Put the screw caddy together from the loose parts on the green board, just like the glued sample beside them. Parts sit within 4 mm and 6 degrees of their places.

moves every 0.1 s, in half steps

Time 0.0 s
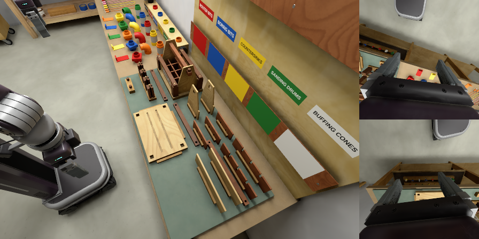C556 R425618296499600500447499585094e384505303 L357592431500600500446500584094e313487406

R497498499 L497498499
B500498503
B501492511
B501484521
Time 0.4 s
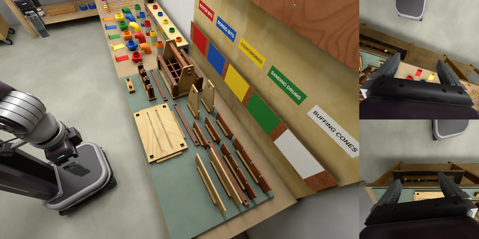C556 R427617297499600500445500584094e385505303 L356592431500600500445500583094e313487406

B502476532
B503469542
B505462552
B506456560
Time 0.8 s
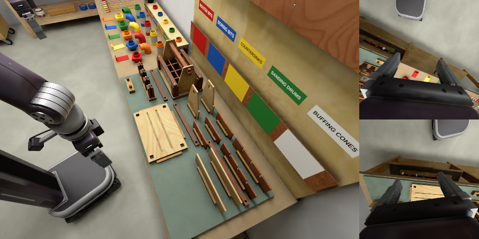C556 R442617303499600500434500575094e398505304 L353592427500600500434500575094e313487397

B506451567
L500500500 B507446573
B508444576
B508442580
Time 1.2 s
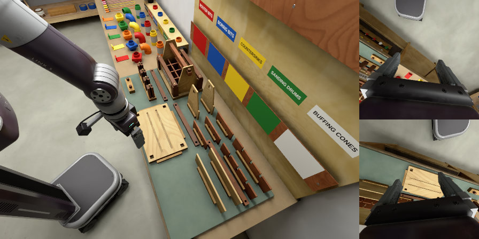C556 R463617318499600500419499559094e419505309 L349592419500600500419500559094e317488382

B508441581
B508441579
B509442578
B508445575
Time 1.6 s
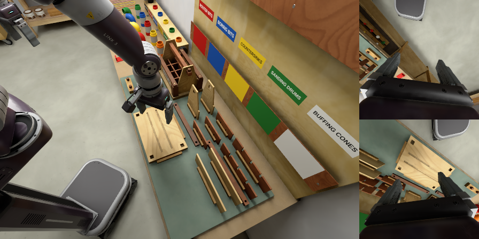C556 R482618338499600500408499539094e441505320 L348592410500600501408500538094e325487366

B507449571
B506453565
B505458557
B504465548
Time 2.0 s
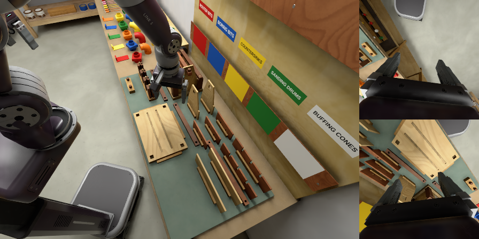C556 R493618357499600499402499521094e457505332 L348592403500600500402500521094e334488355

B503471539
B502478529
B501487518
B501495508
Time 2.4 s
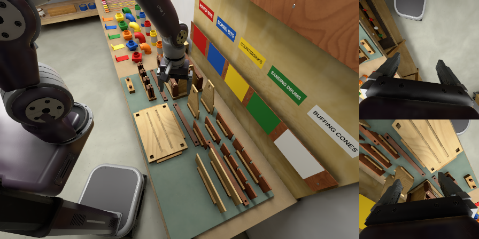C556 R497618366499600499401499513094e464505339 L349592400500600500401500513094e339488351

hold
R495496499
hold
hold
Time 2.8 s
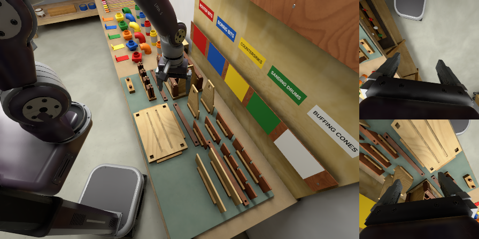C556 R496617366499600499401499513094e464505339 L348592400500600500401500513094e339487351

hold
hold
hold
hold
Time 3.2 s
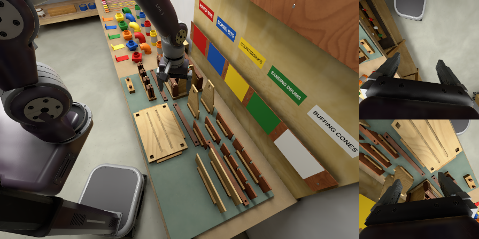C556 R496618366499600499401499513094e464505339 L348592400500600500401500513094e339488351

R504486491500508500500
R514478480500518500494
R526490465500532500500
R539508448500548500491
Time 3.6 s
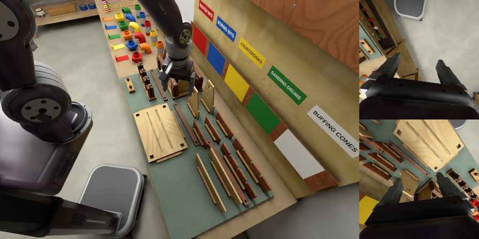C556 R501616361499600500405499531080e465504337 L348592400500600500401500513094e339488351

R553520433500566500500
R561526420498578501493
R567530414498584501500
R571530412497586499492
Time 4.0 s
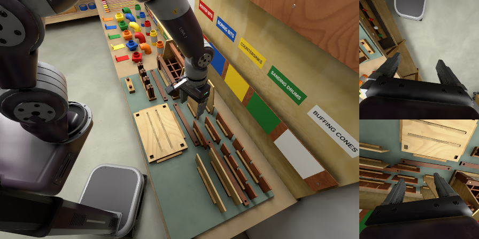C556 R514622345498600500437498578065e474508330 L348592400500600500401500513094e339488351

R570528411497586499500
R570528411497588499493
R569528413499588498500
R569530413499588498492
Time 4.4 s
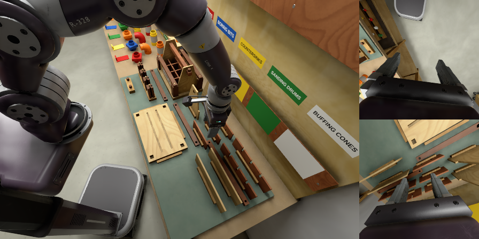C556 R529628326497600501497499600050e486516320 L348592400500600500401500513094e339488351

R569528413497586499500
R569528413497586499493
R571528412499588498500
R569528413500586500494
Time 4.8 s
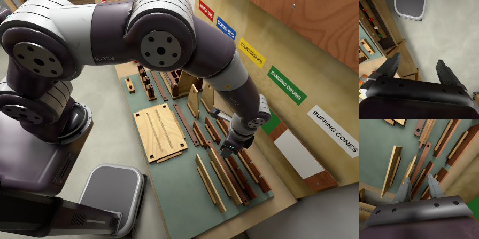C556 R544635308497600502558500582037e495527309 L348592400500600500401500513094e339488351

R565528418500582500500
R560528426499576498497
R548528440499560498500
R532528460499542498500
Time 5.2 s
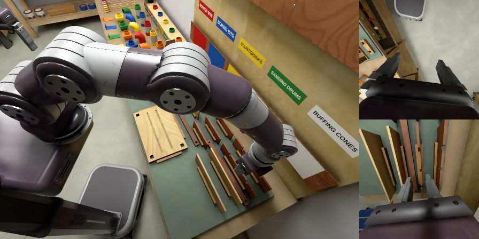C556 R556641294497600504590501544035e502541300 L348592400500600500401500513094e339488351

R517524478499524498500
R505516492
R502506499
hold
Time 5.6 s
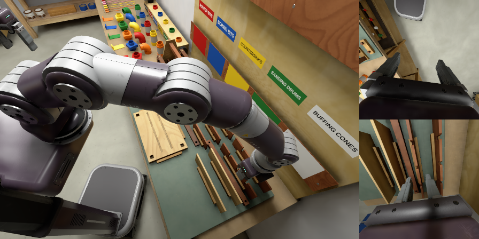C556 R558644292498600503592501538035e503547298 L348592400500600500401500513094e339488351

hold
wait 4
R496496500
hold
hold
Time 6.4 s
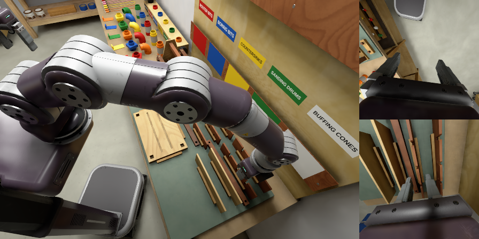C556 R558644292498600503592501538035e503546299 L348592400500600500401500513094e339488351

R497498499
hold
R497500499
R497510499
R496522500
R497532502
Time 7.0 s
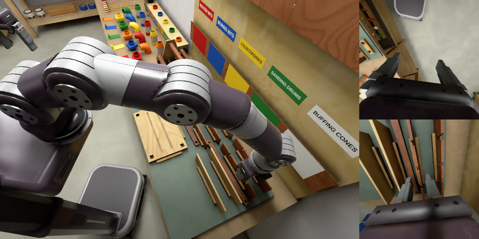C556 R557647292498600503592501538035e503548298 L348592400500600500401500513094e339488351

R498536501
R497528499
R497512499
R497502499
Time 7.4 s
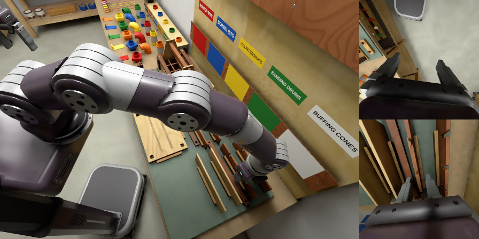C556 R557653292498600503592501538035e504553298 L348592400500600500401500513094e339488351

hold
R498498501499500498466
hold
hold
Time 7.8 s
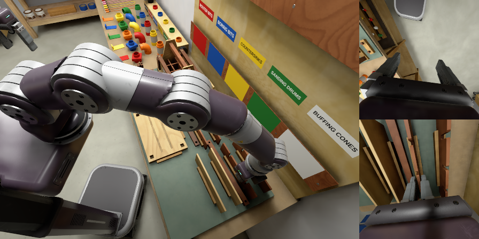C556 R557653293498600503592500538005e504553299 L348592400500600500401500513094e339488351

hold
R497494499
R497476499
R497452499
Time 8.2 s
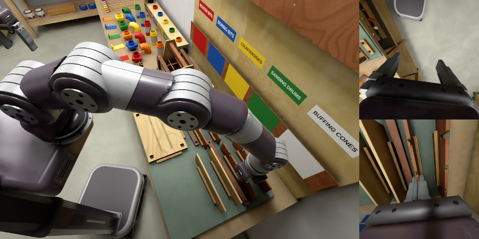C556 R557651293498600503592500538005e503551299 L348592400500600500401500513094e339488351

R497430499
R496418500
R490420504
R481432511
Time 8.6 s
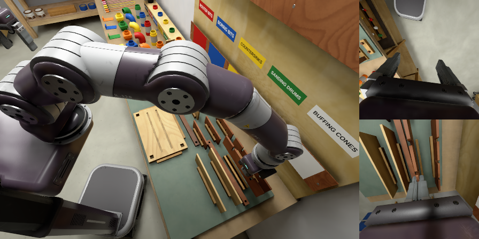C556 R557636293499600503592500538005e501539299 L348592400500600500401500513094e339488351

R460456527
R440478539
R423490550
R413494558
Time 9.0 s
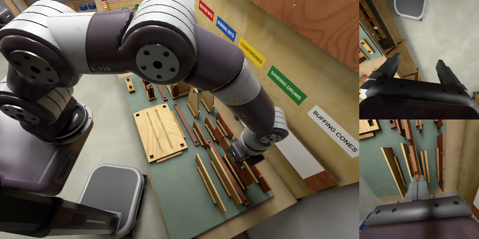C556 R545630301499600502592500538005e494526304 L348592400500600500401500513094e339488351

R407496559
R407498559498500501500
R410500560
R410502560498500501500
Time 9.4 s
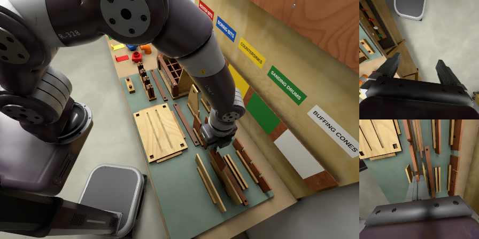C556 R526630313499600501592500538005e486516311 L348592400500600500401500513094e339488351

R414500555
R421500551500500500500
R433504543500500500500
R439508538
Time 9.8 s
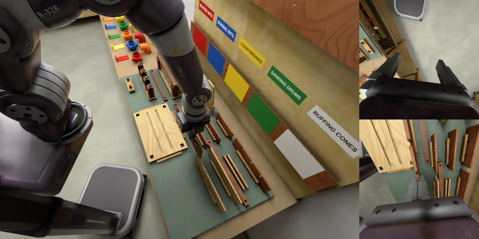C556 R510630324500600500592500538005e478511318 L348592400500600500401500513094e339488351

R434514542
R427522549
R420526553
R419528552
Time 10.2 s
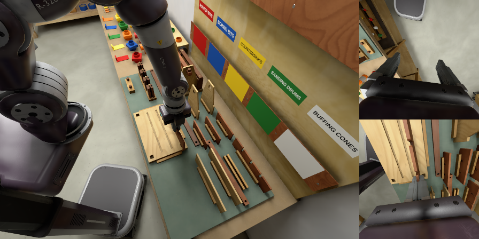C556 R495635334500600499592501538005e474511326 L348592400500600500401500513094e339488351

R436536541
R456546527
R478538514
R493524504
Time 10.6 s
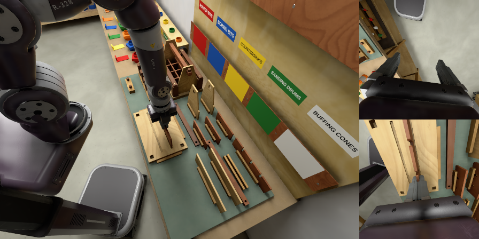C556 R485643340499600500592501538005e474517334 L348592400500600500401500513094e339488351

R499512498
R499504498
hold
hold
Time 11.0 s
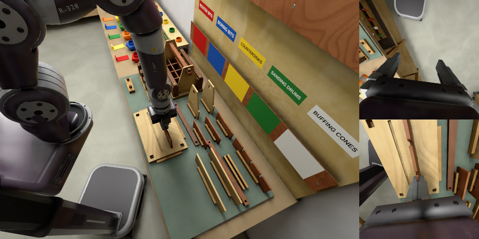C556 R485645340500600500592501538005e475519335 L348592400500600500401500513094e339488351

hold
hold
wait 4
R497504499e495506499 Le501500502
R497508499e496512500
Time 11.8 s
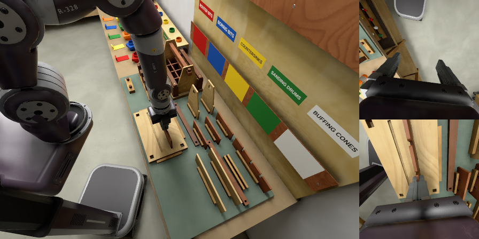C556 R485646341499600500592501538005e474520334 L348592400500600500401500513094e339487351

R498508501e496512500 Le500500500
R498508501e498510501
R496504498e498506501
Re498502501
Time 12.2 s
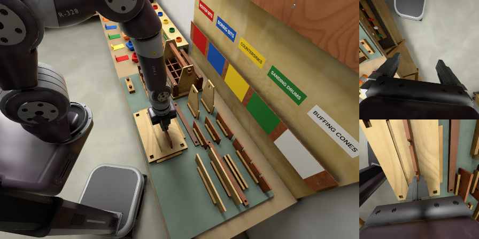C556 R485648341500600500592500538005e474522335 L348592400500600500401500513094e339488350

R498498501
R502498503
R499500503
R495502503
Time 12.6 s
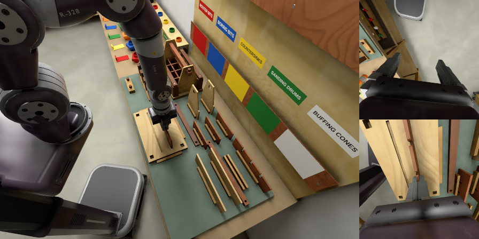C556 R485648341499600500592501538005e474522335 L348592400500600500401500513094e339488350

R496506500
R496508498
R498508497
Re497510499 Le500498500
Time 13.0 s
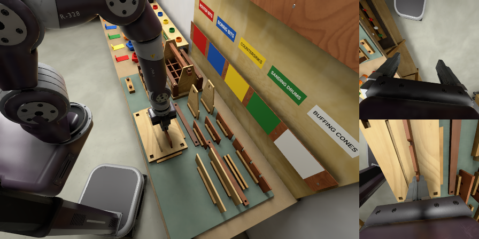C556 R485649342499600501592500538005e474523335 L348592400500600500401500513094e339488350

R498506497
hold
hold
hold
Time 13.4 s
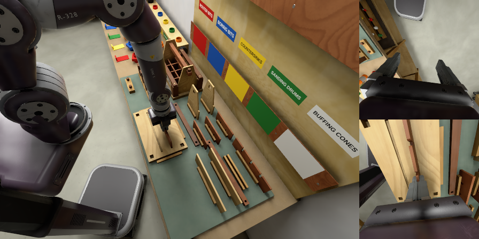C556 R485649341499600501592500538005e473524335 L348592400500600500401500513094e339487351

R498502497497500499515
hold
hold
hold
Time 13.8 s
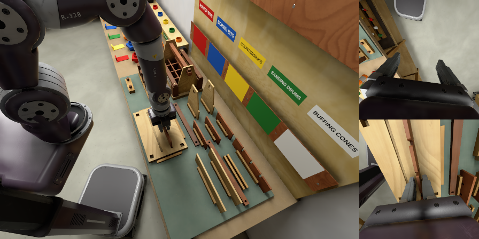C556 R485650341499600500592501538020e474524335 L348592400500600500401500513094e339488351

R499486498
R499466498
R503450498
R514444492
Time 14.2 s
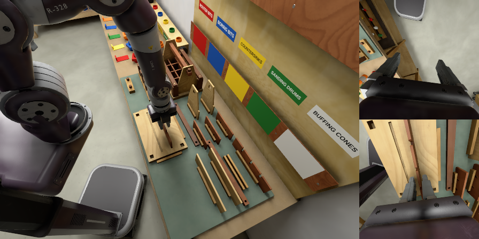C556 R486642341500600500592500538020e471519333 L348592400500600500401500513094e339487351

R535456484500500500503
R560478475
R580494470500500500503
R593500464
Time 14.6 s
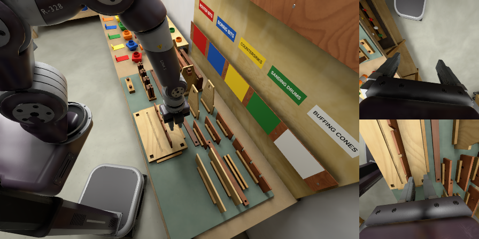C556 R499638336499600500592500538024e474516328 L348592400500600500401500513094e339487351

R600502460
R600502460497500499500
R598502461496500498503
R600500460
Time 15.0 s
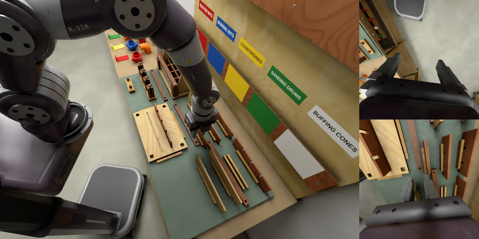C556 R521639328499600499592501538027e484521322 L348592400500600500401500513094e339487351

R600500460498500497500
R598502461
R598502461498500497504
R598502461
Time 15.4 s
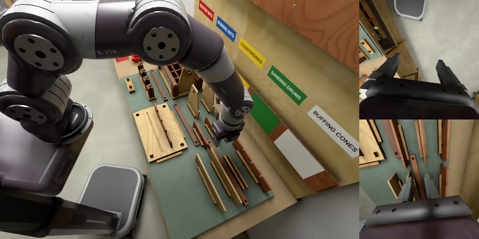C556 R542639320500600498592501538031e493530317 L348592400500600500401500513094e339487351

R599502463498500497500
R598502461
R585506467498500497503
R569514474
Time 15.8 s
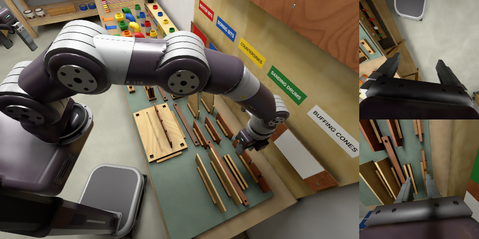C556 R562641312500600497592501538034e502544312 L348592400500600500401500513094e339487351

R543518483499500498500e522558494
R521516492e513534499
R506510499e505514501
Re501506502
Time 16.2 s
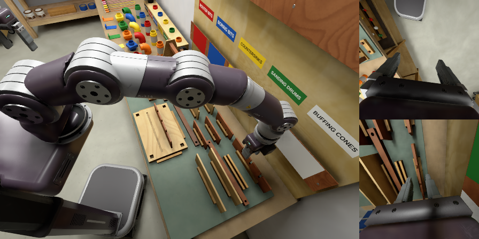C556 R566644311500600497592501538034e505552311 L348592400500600500401500513094e339487351

R497500499
hold
hold
hold
R497510499
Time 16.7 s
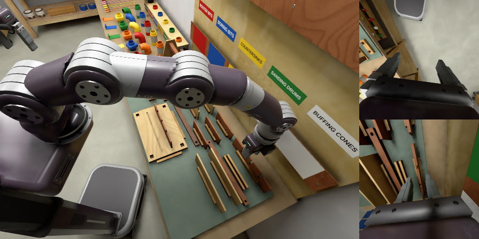C556 R566644311501600497592500538034e505552311 L348592400500600500401500513094e339487351

R497524499
R498534501
R498536501
R497526499
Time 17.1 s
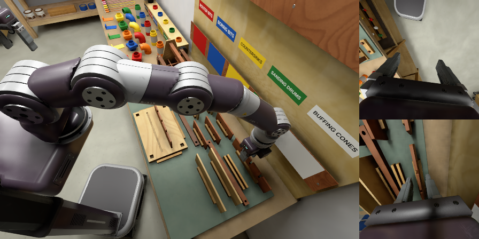C556 R566652311500600497592501538034e506558311 L348592400500600500401500513094e339487351

R497512499
R497502499
hold
R499498498499500498466
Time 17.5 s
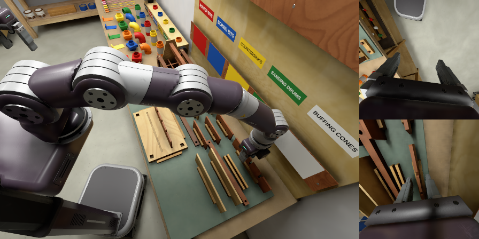C556 R566653311501600497592500538034e506560311 L348592400500600500401500513094e339487351

hold
R497498499
hold
R497494499
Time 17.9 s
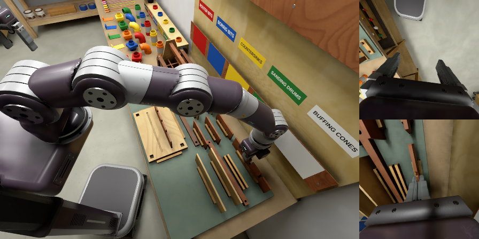C556 R566653311501600496592500538005e506560311 L348592400500600500401500513094e339487351

R497476499
R496454500
R488436503
R476428507
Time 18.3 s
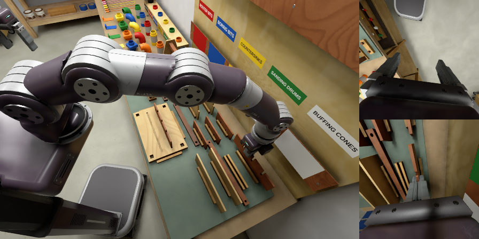C556 R565643311502600496592500538005e505551312 L348592400500600500401500513094e339487351

R452438518501500502500
R426454529
R410464534
R404468538501500502500
